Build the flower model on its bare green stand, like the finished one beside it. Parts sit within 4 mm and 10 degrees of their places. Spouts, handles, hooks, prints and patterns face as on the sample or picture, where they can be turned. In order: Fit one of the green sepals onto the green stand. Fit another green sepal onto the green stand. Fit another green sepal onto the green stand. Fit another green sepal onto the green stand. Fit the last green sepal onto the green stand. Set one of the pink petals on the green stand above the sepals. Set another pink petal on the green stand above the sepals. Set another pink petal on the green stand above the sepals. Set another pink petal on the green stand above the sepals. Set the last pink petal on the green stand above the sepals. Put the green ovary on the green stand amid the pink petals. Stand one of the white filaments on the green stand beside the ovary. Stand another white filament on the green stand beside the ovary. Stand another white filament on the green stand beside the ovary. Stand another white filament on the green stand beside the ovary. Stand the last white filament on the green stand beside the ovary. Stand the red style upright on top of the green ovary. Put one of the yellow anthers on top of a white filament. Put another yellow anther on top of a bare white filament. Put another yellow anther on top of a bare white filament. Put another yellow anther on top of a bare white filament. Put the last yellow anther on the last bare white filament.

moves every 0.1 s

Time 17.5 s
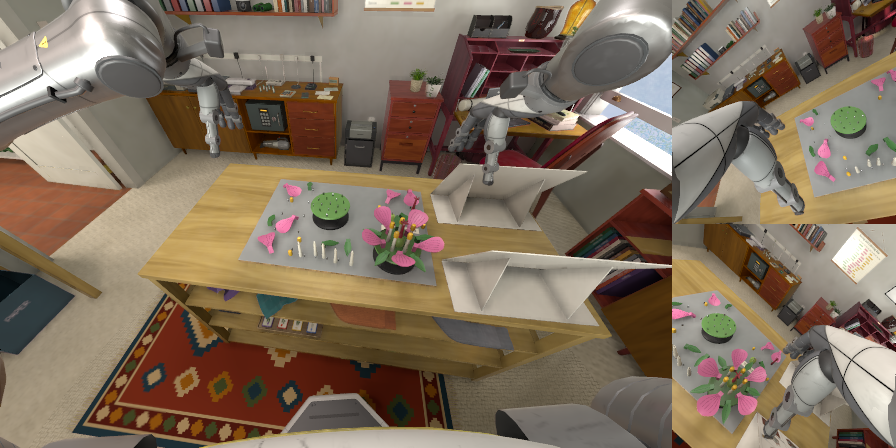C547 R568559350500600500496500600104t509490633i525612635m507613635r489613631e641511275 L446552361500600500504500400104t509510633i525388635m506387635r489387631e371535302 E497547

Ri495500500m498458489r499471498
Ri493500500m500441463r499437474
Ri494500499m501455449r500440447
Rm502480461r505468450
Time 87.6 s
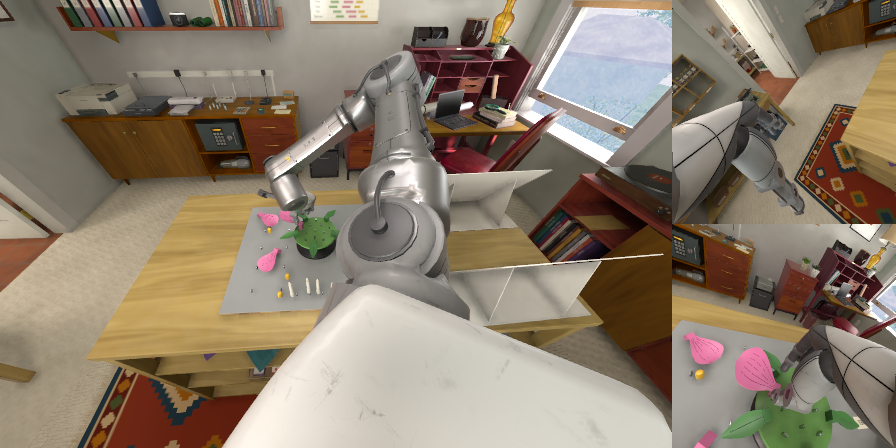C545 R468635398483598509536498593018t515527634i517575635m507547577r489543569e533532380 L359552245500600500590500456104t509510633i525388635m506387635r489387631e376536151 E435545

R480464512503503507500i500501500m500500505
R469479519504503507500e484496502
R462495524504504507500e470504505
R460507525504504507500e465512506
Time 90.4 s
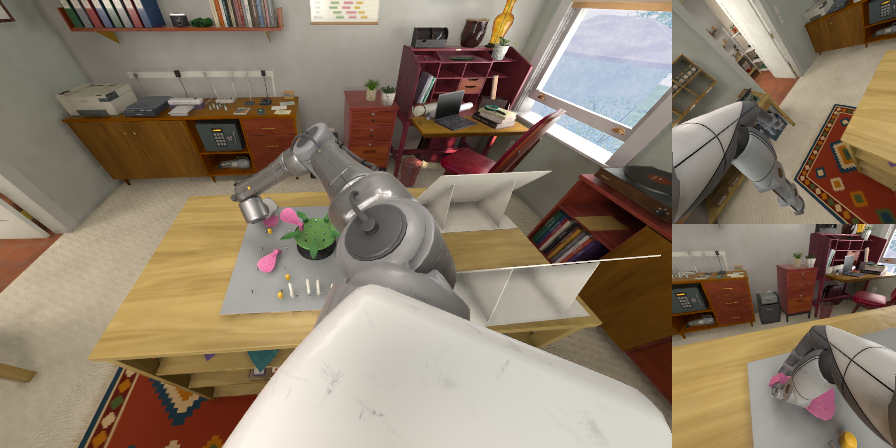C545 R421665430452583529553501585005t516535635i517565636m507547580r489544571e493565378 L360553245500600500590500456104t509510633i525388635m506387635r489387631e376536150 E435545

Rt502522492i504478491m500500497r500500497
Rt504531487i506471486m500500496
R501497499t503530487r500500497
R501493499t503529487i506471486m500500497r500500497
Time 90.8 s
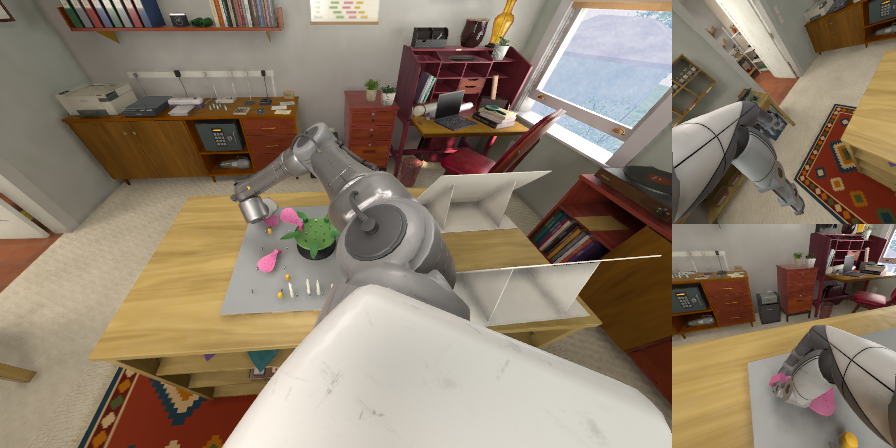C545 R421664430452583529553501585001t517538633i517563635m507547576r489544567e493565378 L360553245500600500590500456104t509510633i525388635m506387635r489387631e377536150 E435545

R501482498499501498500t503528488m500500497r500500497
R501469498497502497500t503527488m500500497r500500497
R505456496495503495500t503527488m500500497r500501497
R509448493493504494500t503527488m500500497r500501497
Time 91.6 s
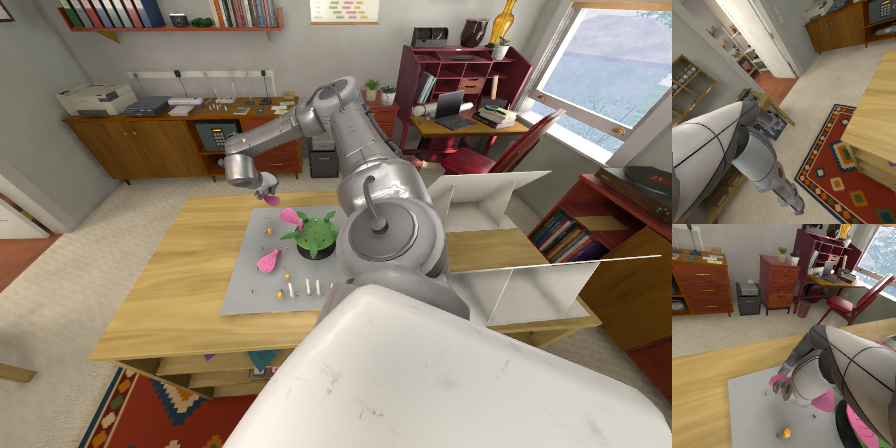C545 R433631422469593519562505579000t517539633i517562635m507548568r489546561e506542382 L360553245500600500590500456104t509510633i525388635m506387635r489387631e376536150 E435545

R541476472492505491500t502527488e523479500
R543484470492505491500t502527488e522481499
R545491469492505491500t502527488
R546495468493506491500t502527488
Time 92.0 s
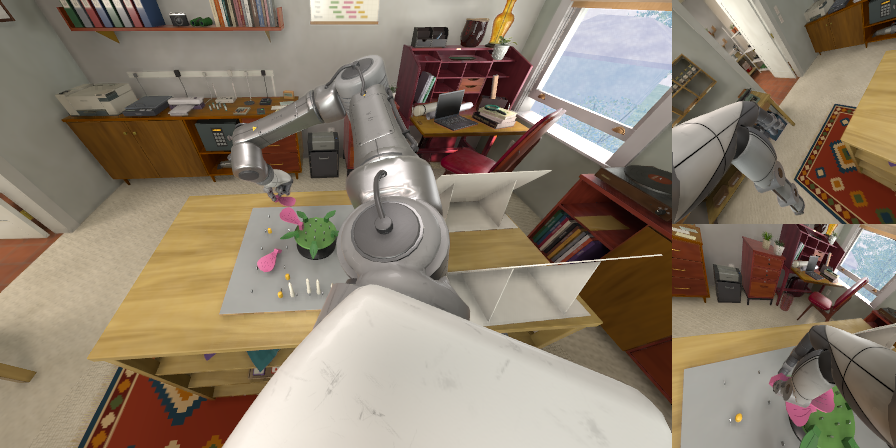C545 R452625409481598510568505573000t517539633i517562635m507549568r489546560e518534382 L360553245500600500590500456104t509510633i525388635m506387635r489387631e376536150 E435545

R547500468493506491500t502527488
R546502468493506491500t502527488
R546503468493505490500t502527488
R546504468493505490500t502527488
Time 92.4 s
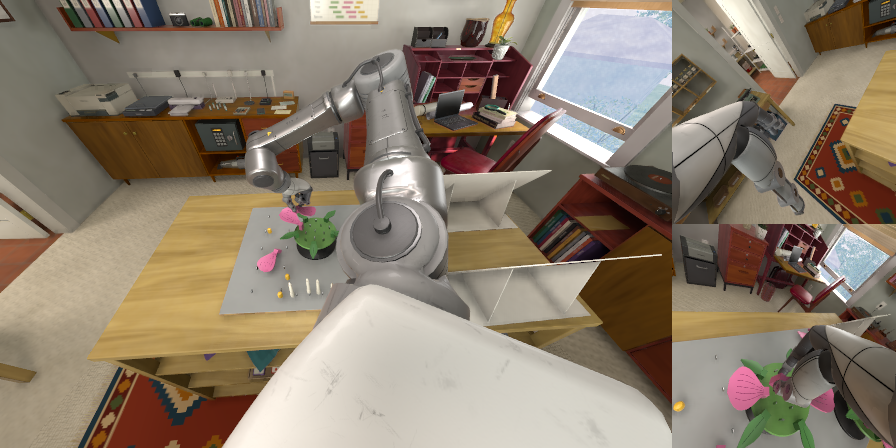C545 R471626395494600502574503567000t517539633i517562635m507549568r489546560e527531381 L359553245500600500590500456104t509510633i525388635m506387635r489387631e376536150 E435545

R546509469493506490500t502527488
R543515470493506490500t502527488
R535522475494505491500t502527488
R526527482495504492500t502527488
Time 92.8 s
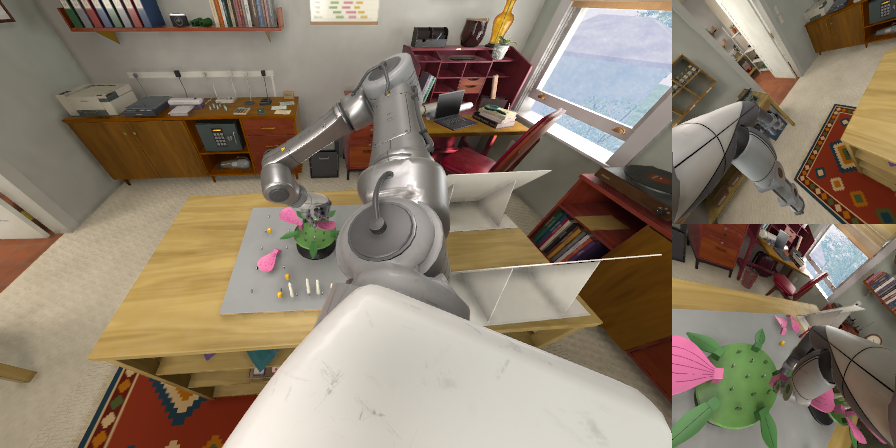C545 R488634384507600494579499562000t517539633i517562635m507549568r489546560e532533381 L359553245500600500590500456104t509510633i525388635m506387635r489387631e376536151 E435545

R515525490497503494500t502527488
R506519495498502497500t502527488e487508503
R502510497499501499500t502527488
Rt502527488
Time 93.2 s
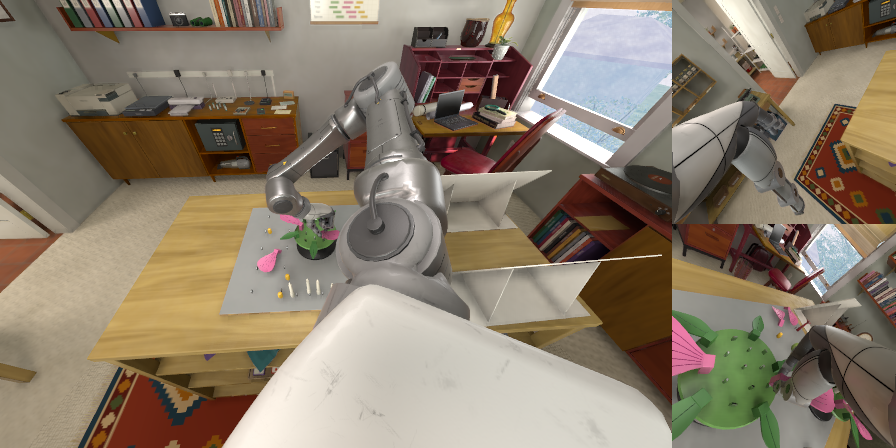C545 R491641382511599491580497560000t517539633i517562635m507549568r489546560e528537381 L359553245500600500590500456104t509510633i525388635m506387635r489387631e376536150 E435545

Rt502527488
Rt502527488
R500499499t502527489
R501501499t502527489
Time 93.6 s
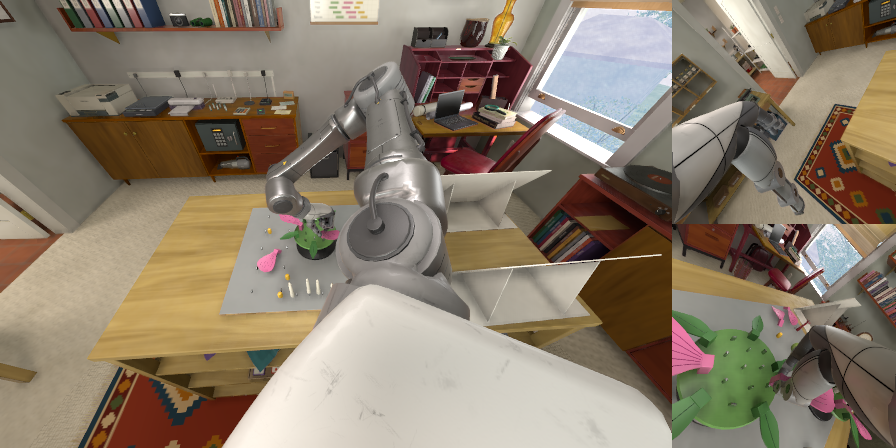C545 R490641382511599491580497560000t517539633i517562635m507549568r489546560e528537382 L359553245500600500590500456104t509510633i525388635m506387635r489387631e376536151 E435545

R502503498t502527488
R502503498t502527488
R501502499t502527488
R501503499t502527488
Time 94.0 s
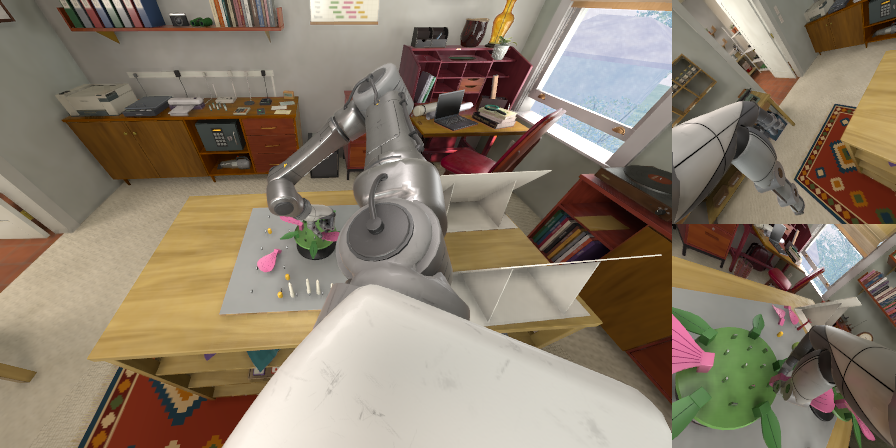C545 R491643382511599491580497560000t517539633i517562635m507549568r489546560e528537382 L359553245500600500590500456104t509510633i525388635m506387635r489387631e376536151 E435545

R500504499t502527488
Rt502527489
Rt502526489
Rt502527489
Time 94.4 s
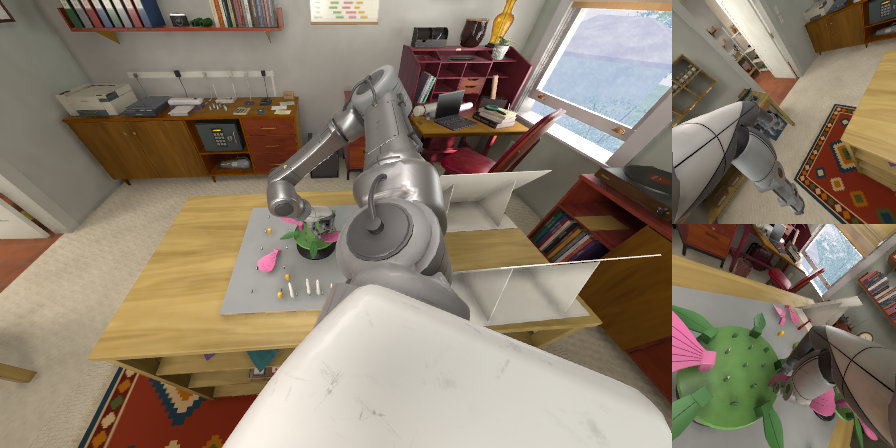C545 R491644382511599491580497560001t517538634i517562635m507549568r489546560e527538382 L359553245500600500590500456104t509510633i525388635m506387635r489387631e376536151 E435545

R501500499t502527488
Rt502528488
Rt502529488
R501501499t502529488
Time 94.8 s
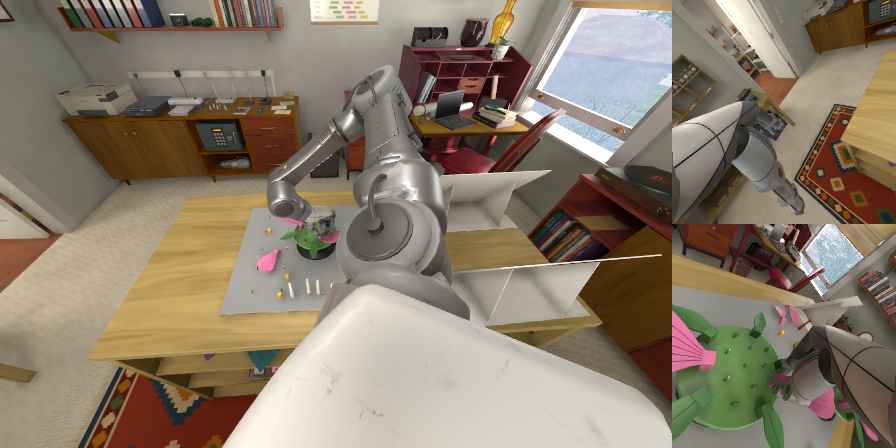C545 R491644382511599491580497560003t516537634i517563635m507549568r489546560e527538382 L359553245500600500590500456104t509510633i525388635m506387635r489387631e376536151 E435545

R501504500499502500500t502529488
R500507500t502529487
R500509500499501501500t502529487
R501508499t502530487
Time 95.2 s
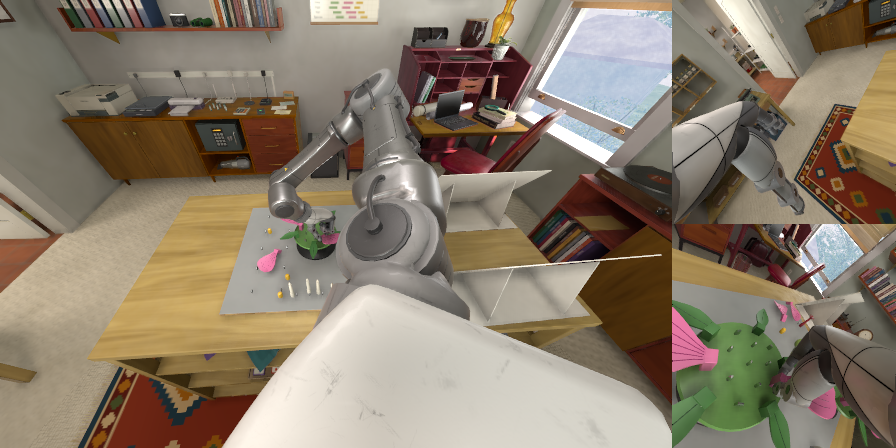C545 R491647382510599489581498558003t516536634i517563635m507549568r489546560e526540382 L359553245500600500590500456104t509510633i525388635m506387635r489387631e376536151 E435545

R501507499500500500500t502530488
R501508499t502529488
Rt503530488
Rt503530488
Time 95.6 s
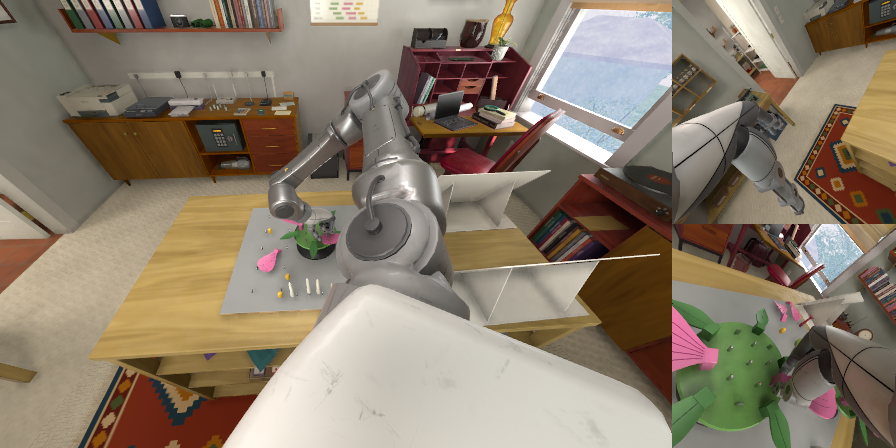C545 R491647383510599490581498558003t516537634i517563635m507549568r489546560e526540383 L359553245500600500590500456104t509510633i525388635m506387635r489387631e376536151 E435545

Rt503529488
Rt503529488
R501505499t502515495i503485494
R501500499t500500501i500499500
R501498499t500499500i500501500
hold
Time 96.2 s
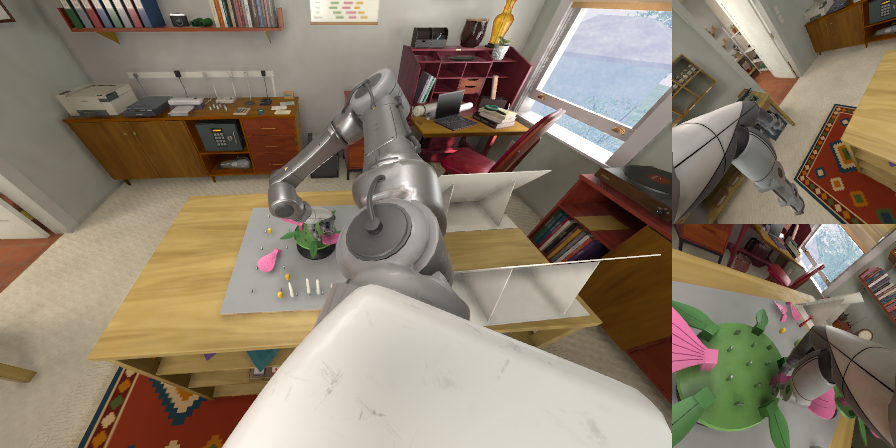C545 R491646382510599489581498558006t516535634i517565636m507548568r489546560e526540382 L359553245500600500590500456104t509510633i525388635m506387635r489387631e376536151 E435545

Rt500500499
Ri500501500
Rt499497500i499503500
Ri499504500
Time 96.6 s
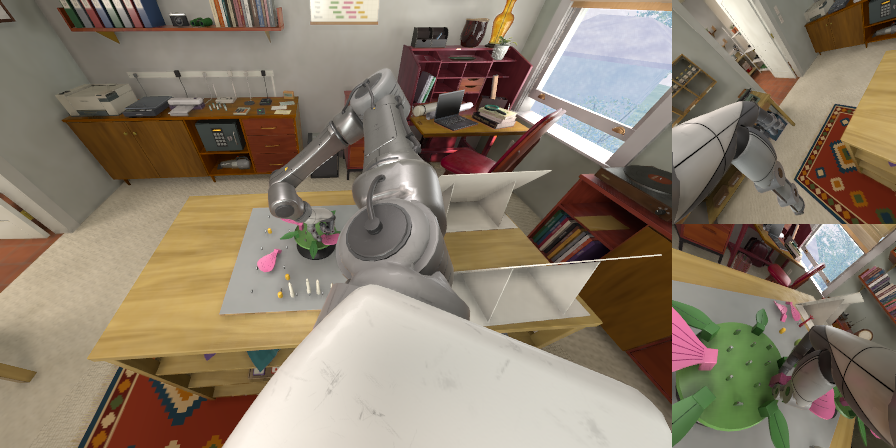C545 R491647382510599489581498558007t516534634i517566635m507548568r489546560e526540382 L359553245500600500590500456104t509510633i525388635m506387635r489387631e376536151 E435545

Rm500500501r500500501
R500499499m500500502r500498505
Rm500499507r500499506
R500499499m500499505r500499506
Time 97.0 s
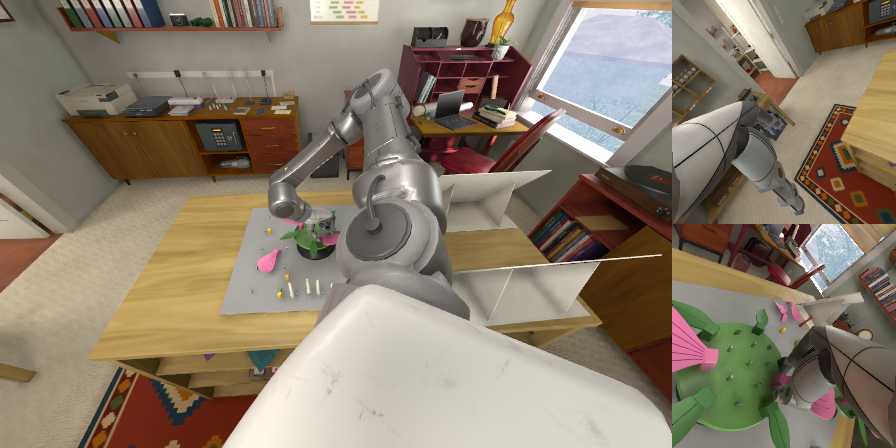C545 R491647382510599489581498558011t515531634i516570636m507548571r489545565e526540382 L359553245500600500590500456104t509510633i525388635m506387635r489387631e376536150 E435545

Rm499499507r500499506
R500499499m499500506
Rr500499503
hold
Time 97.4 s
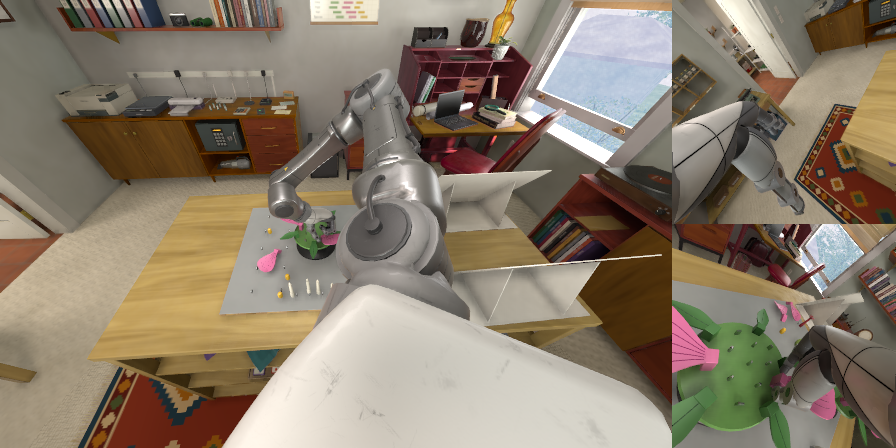C545 R491647382510599489581498558011t515531634i516570636m507547579r489543571e526540382 L359553245500600500590500456104t509510633i525388635m506387635r489387631e376536150 E435545

R501497499t500498500i500502500m500500501
R504485501500503500500t499495500i500506500m500500501
R509474505500506501500t499495500
R520479515500511501500
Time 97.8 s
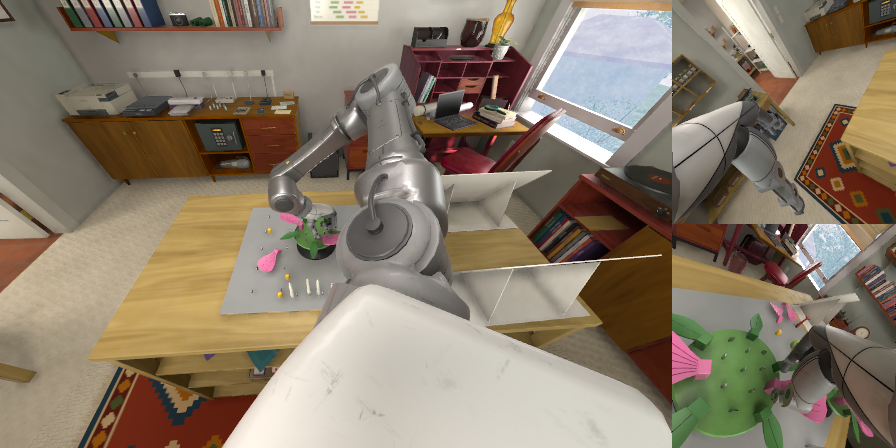C545 R492641383509599489584498555017t515527634i516575636m507547580r489543571e531536381 L359553245500600500590500456104t509510633i525388635m506387635r489387631e376536150 E435545

R531491526499516501500
R536501532499518501500
R536505533499517501500
R536507532499517501500
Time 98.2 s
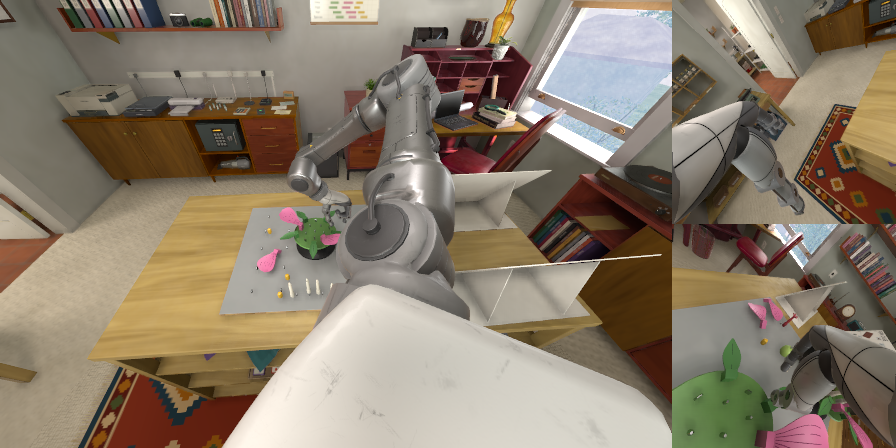C545 R506640396505599485595500532019t515526634i516576636m507547580r489543571e540533379 L359553245500600500590500456104t509510633i525388635m506387635r489387631e376536150 E435545

R536508532499517501500
R536508531499518500500
R536507531499518500500
R535508531498517500500
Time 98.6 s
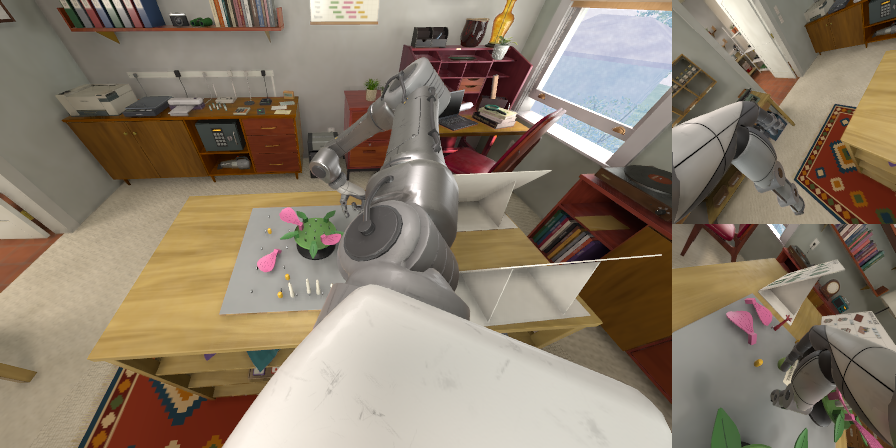C545 R521644410500598482600501506019t515526634i516576636m507547580r489543571e544535378 L359553245500600500590500456104t509510633i525388635m506387635r489387631e376536150 E435545

R535508532498517500500
R535511531498517500500e491518504
R534513529498517500500
R528517525499515500500
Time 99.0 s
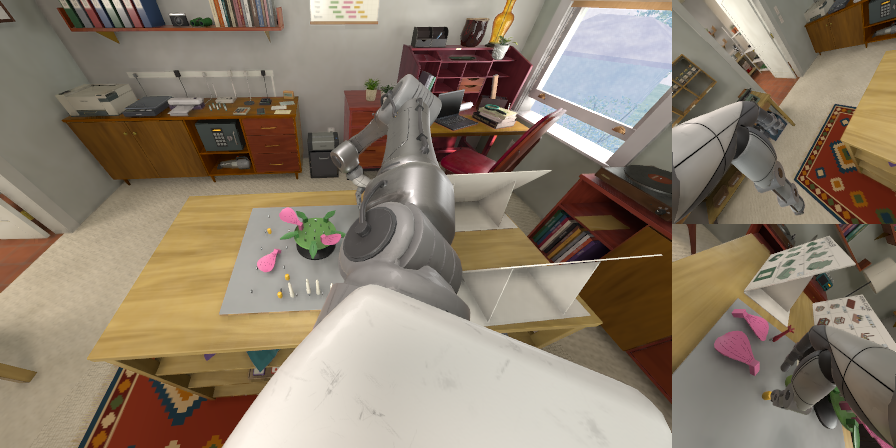C545 R535649423495597478598501480019t515526634i516576636m507547580r489543571e541543380 L359553245500600500590500456104t509510633i525388635m506387635r489387631e376536150 E435545

R522520519499513500500
R514519510499509500500
R507515504500506499500
R502508500
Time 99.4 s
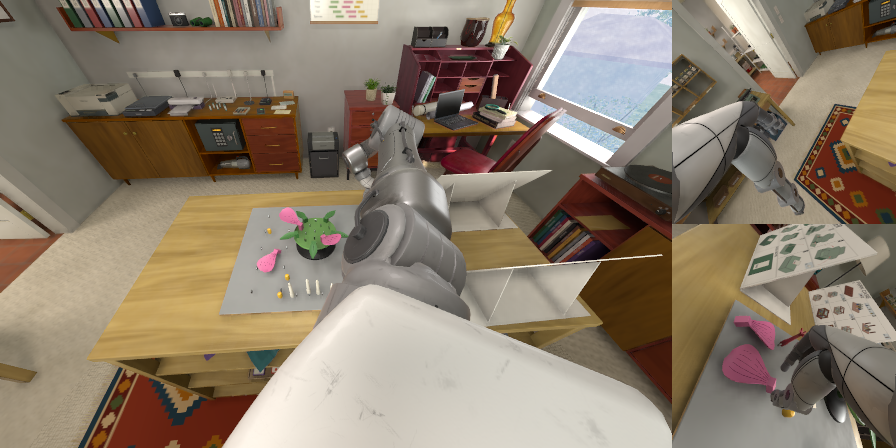C545 R542658429492597477594500466019t515526634i516576636m507547580r489543571e537557380 L359553245500600500590500456104t509510633i525388635m506387635r489387631e376536150 E435545

hold
hold
hold
R500507497t500502500i500498500
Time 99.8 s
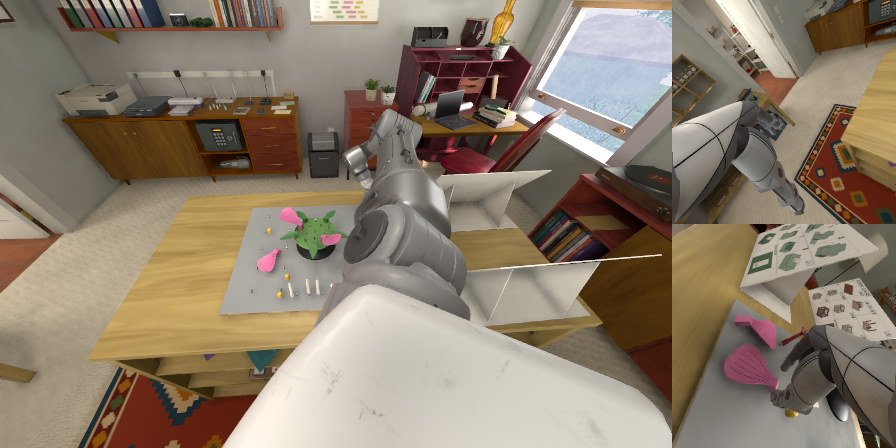C545 R542658429492597478594500465019t515526634i516576636m507547580r489543571e537558381 L359553245500600500590500456104t509510633i525388635m506387635r489387631e376536150 E435545

R500514495t501505500i500494500
R500513495
R499507497i500494500
R500502498t500503501i500494500
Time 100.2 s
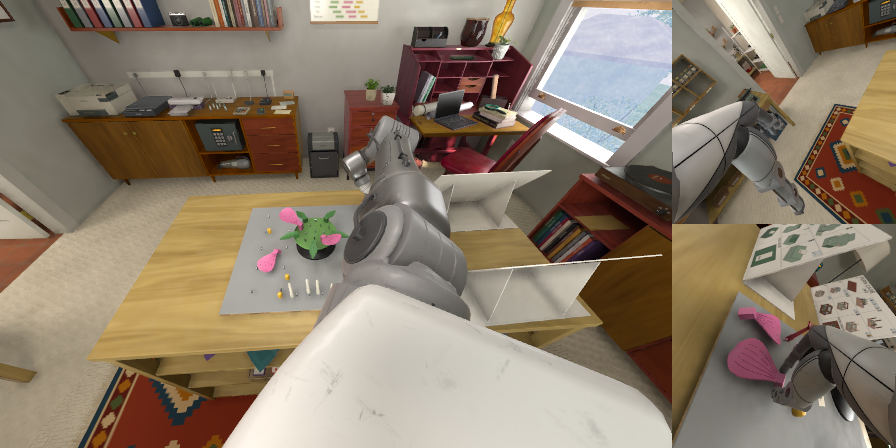C545 R541664428492597478594500465011t515531634i517570636m507547580r489543571e536562380 L359553245500600500590500456104t509510633i525388635m506387635r489387631e376536150 E435545

Ri500494500
R501499498t501504500i501494500
Rt501506500i501494500
Rt500502499i500497499
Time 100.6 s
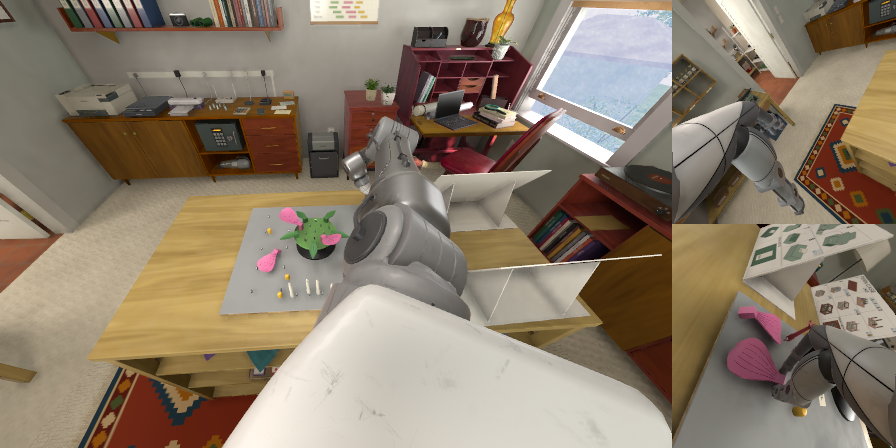C545 R542664428492597478594500465006t516533635i517564636m507547580r489543571e536562381 L359553245500600500590500456104t509510633i525388635m506387635r489387631e376536150 E435545

Rt501513496i502488495m500500499r500500499
Rt502524491i504477490m500500496r500500497
Rt504532487i506470486
R500497498t504531487m500500497r500500497
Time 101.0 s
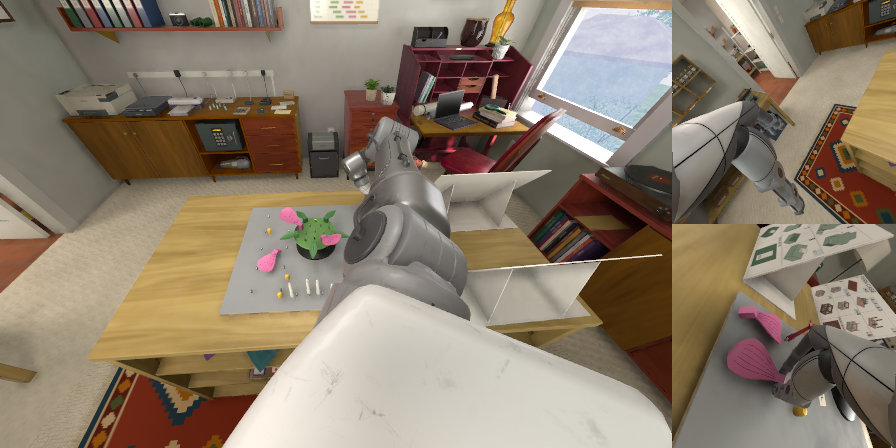C545 R542664428492597478594500465003t516535634i517562635m507547577r489543569e536562380 L359553245500600500590500456104t509510633i525388635m506387635r489387631e376536150 E435545

R500493498t503530487m500500497r500500497
R497483497503499500500t503530488m500500497r500500497
R492473494506498500500t503529488m500500497r500500497
R478467488510496500500t503529488m500500497r500501497
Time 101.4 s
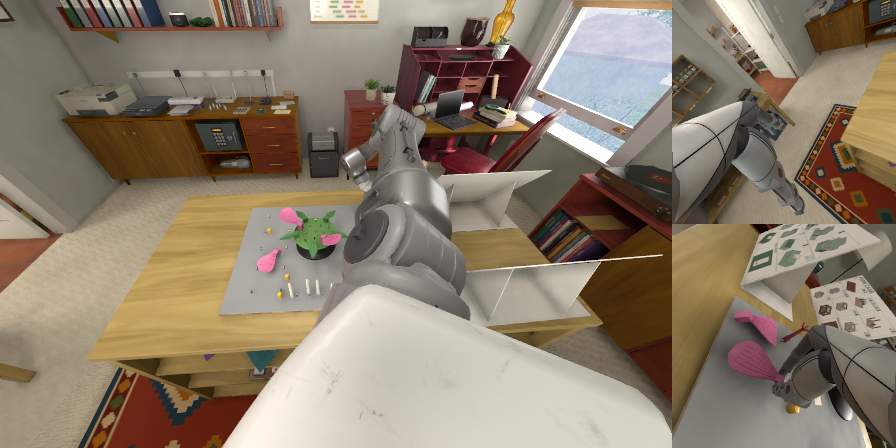C545 R540660427492598481594501466001t516537634i517560635m507547574r489543565e538553380 L359553245500600500590500456104t509510633i525388635m506387635r489387631e376536150 E435545

R465466483513494499500t503529488m500500497r500501497
R456470480515493498500t503529488m500500497
R453474479515493498500t503529488m500500497r500501498
R452477479514493498500t503529488m500501497
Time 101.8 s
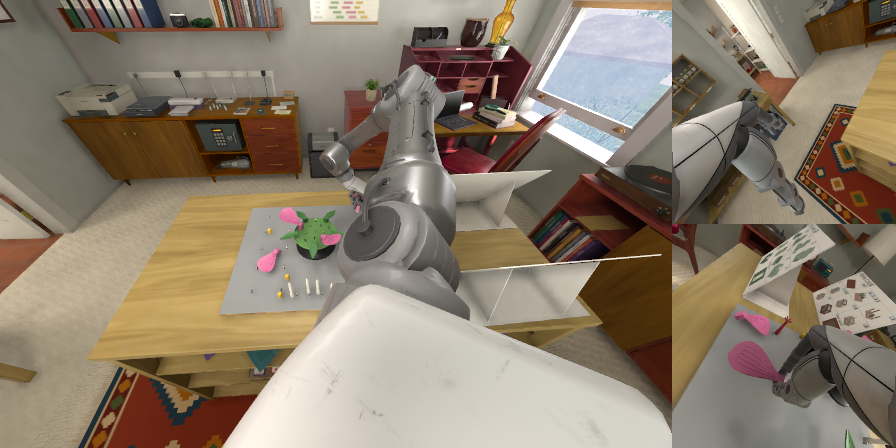C545 R523646421496600503597505477001t516537634i517560635m507548570r489544562e542537379 L359553245500600500590500456104t509510633i525388635m506387635r489387631e376536150 E435545

R453478478514493497500t503529488r500501499
R453478478515494496500t503529488r500502499
R453479478515494496500t503529488
R451483478514494496500t503529488e467501506
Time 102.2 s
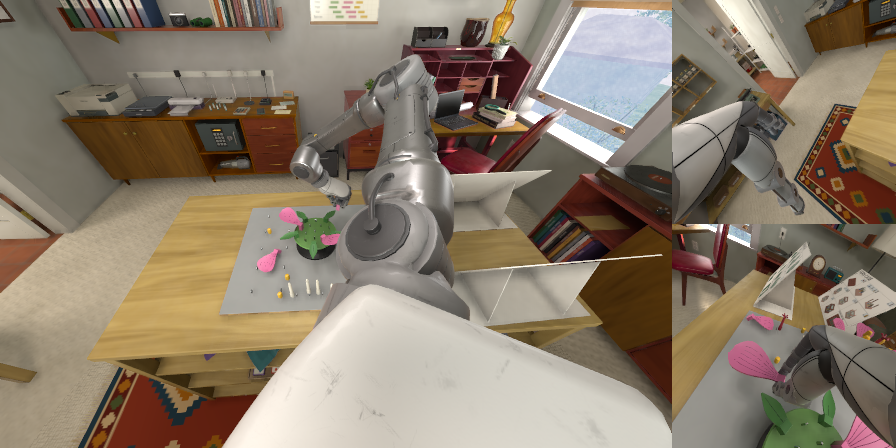C545 R505638414499598522599504487001t516537634i517560635m507549568r489546560e537534379 L359553245500600499590500456104t509510633i525388635m506387635r489387631e376536150 E435545

R452488478514494495500t503529488
R458501481513494495500t503529488
R467513484511495496500t503529488
R481518490508497497500t503529488
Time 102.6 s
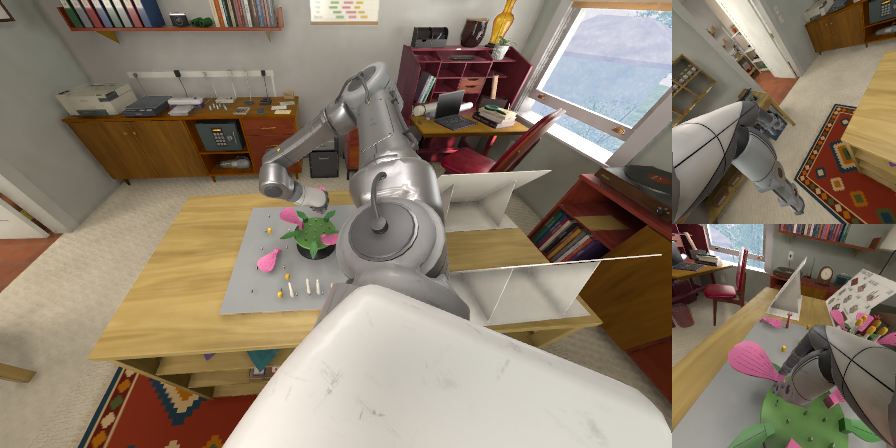C545 R486635407502591541600499497001t516537634i517560635m507549568r489547560e520538382 L359553245500600500590500456104t509510633i525388635m506387635r489387631e376536151 E435545

R494517495505498498500t503529488
R501510497t503529488
Rt503529488
Rt503529488
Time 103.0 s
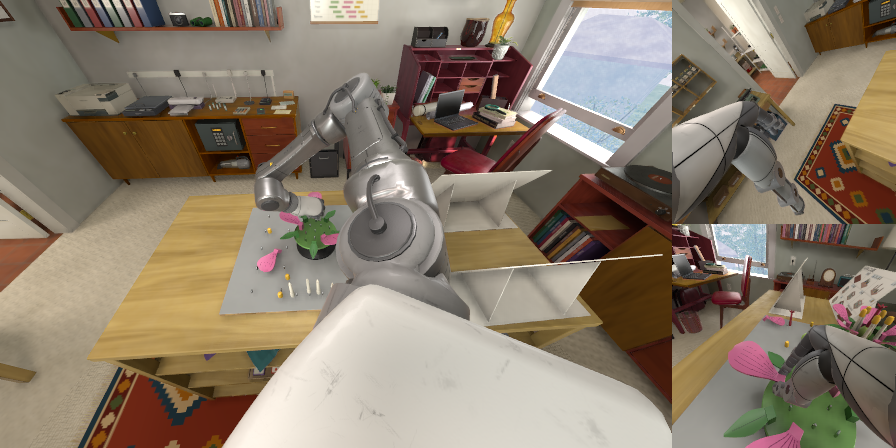C545 R483641405503588547600497499001t516537634i517560635m507549568r489547560e515542382 L360553245500600500590500456104t509510633i525388635m506387635r489387631e376536150 E435545

R500499499t503529488
Rt503529488
R501502500t503529488
R502504500t503529488
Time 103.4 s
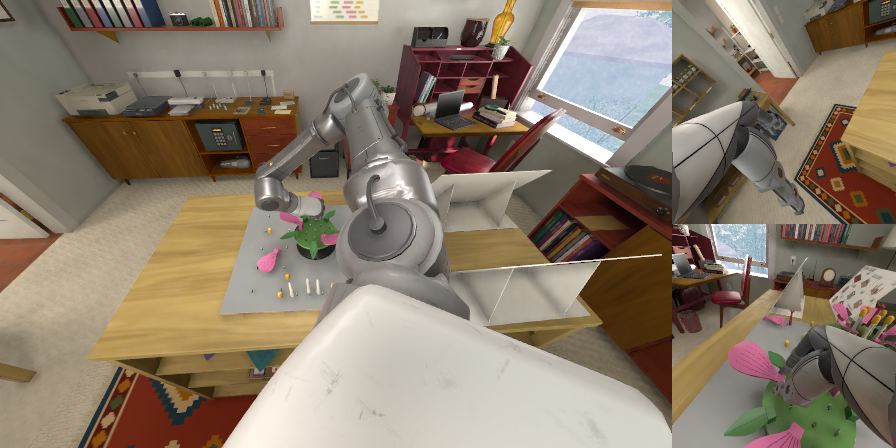C545 R483641406503588547600497499001t516537634i517560635m507549568r489547560e515542383 L359553245500600500590500456104t509510633i525388635m506387635r489387631e376536151 E435545

R502504500t503529488
R501502499t503529488
R501503499t503529488
R501504498t503529488
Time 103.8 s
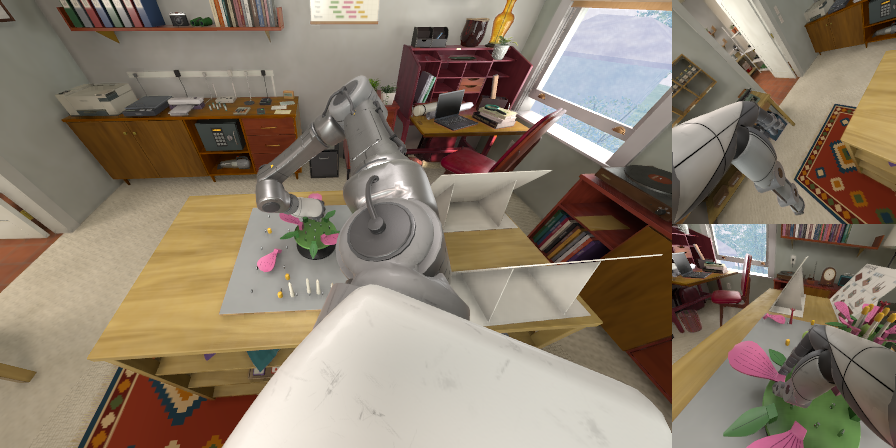C545 R483643406503588547600497499001t516537634i517560635m507549568r489547560e515543383 L359553245500600500590500456104t509510633i525388635m506387635r489387631e376536150 E435545

Rt503529488
Rt503529488
Rt503529488
Rt503529488
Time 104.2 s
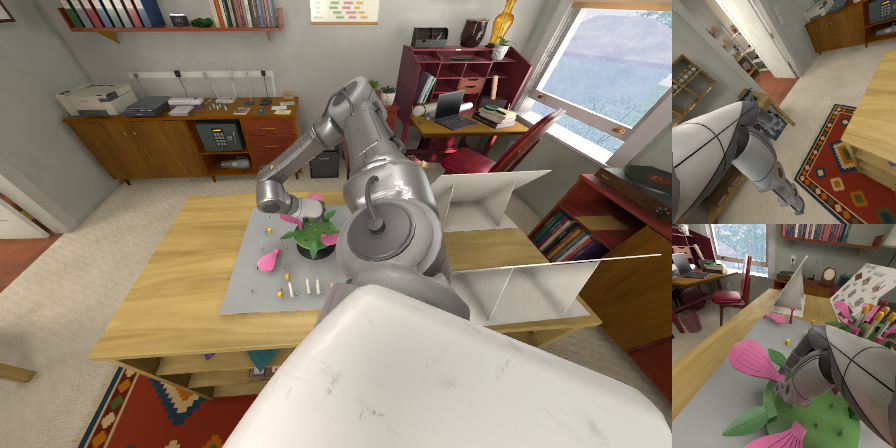C545 R483643406503588547600497499001t516537634i517560635m507549568r489547560e515543383 L359553245500600500590500456104t509510633i525388635m506387635r489387631e376536151 E435545

Rt502529488
R501501499500500500500t502529488
R502500499t502529488
Rt502529488
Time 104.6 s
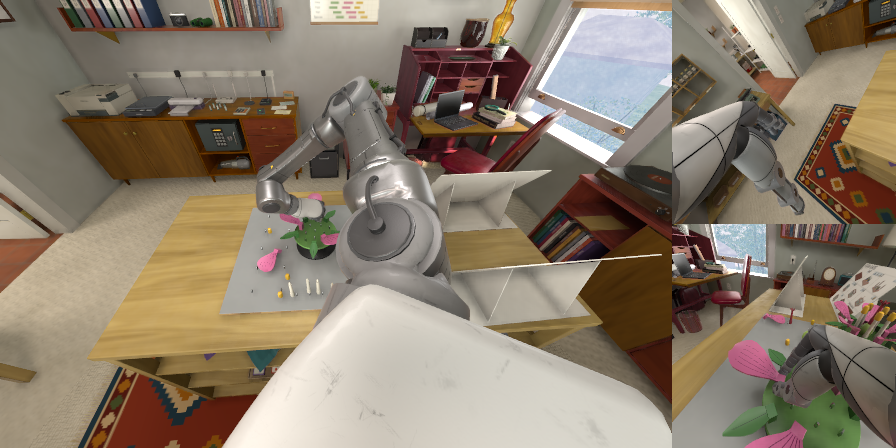C545 R483643406503588547600497499001t516537634i517560635m507549568r489547560e515543383 L359553245500600500590500456104t509510633i525388635m506387635r489387631e376536151 E435545

R502502499t502529488
R501504499t502529488
R501506499t502529488
R502506499t502529488
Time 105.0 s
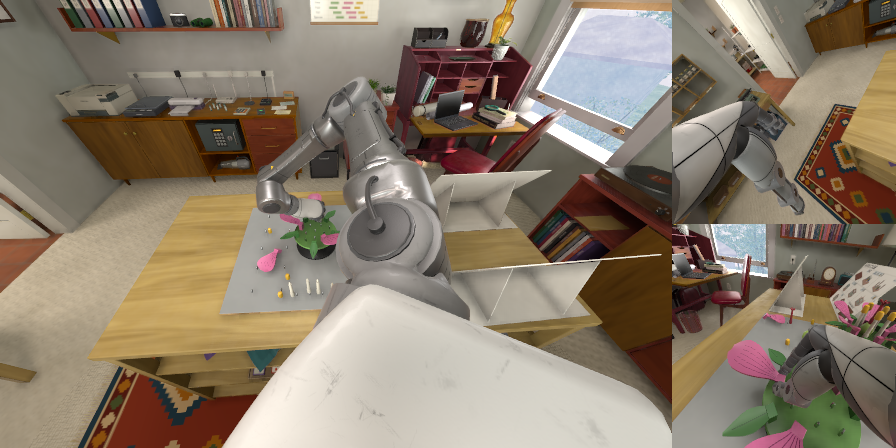C545 R483644406503588547600497499001t516537634i518559635m507549568r489547560e515544383 L359553245500600500590500456104t509510633i525388635m506387635r489387631e376536151 E435545

Rt502529488
Rt502529488
Rt502529488
Rt502529488
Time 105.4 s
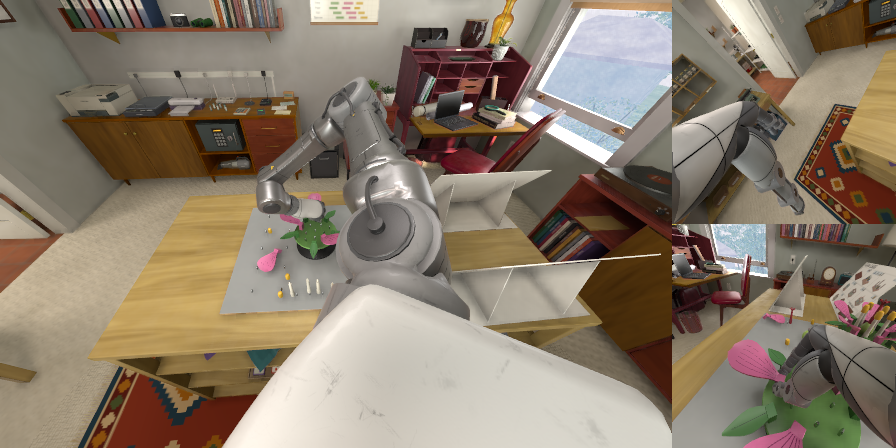C545 R483644406503588548600497499001t516537634i518559635m507549568r489547560e515544383 L359553245500600500590500456104t509510633i525388635m506387635r489387631e376536151 E435545

R502504500t502529488
R503504500t502529488
R503504500t502529488
R504504500t502529488
